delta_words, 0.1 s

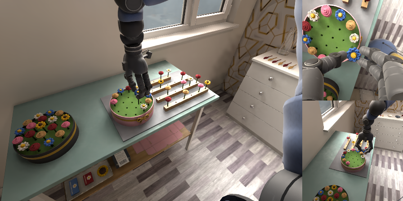R -60 386 481, 1 100 1, 67 0 -75, 26, tips 0 -24 176, 15 25 178, -15 23 177. Base. Camera 595, 0 68 73, 100 0 0

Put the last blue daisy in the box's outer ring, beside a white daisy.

R left 20 down 14 near 11 tipleft 1 close 15t500515495i500486496m500491497 B500500500
